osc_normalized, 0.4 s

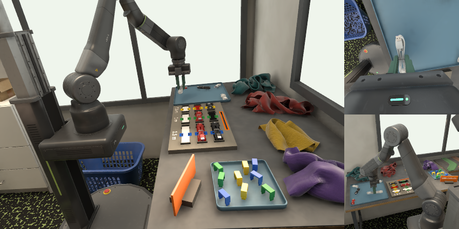R 452 300 71, 0 0 -100, 99 -13 0, 17. Base. Camera 510 -841 433, -10 90 -41, 99 6 -11

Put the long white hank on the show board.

[0.031, -0.599, 0.004, 0.001, -0.001, 0.049, 1.00, 0.000, 0.000, 0.000]
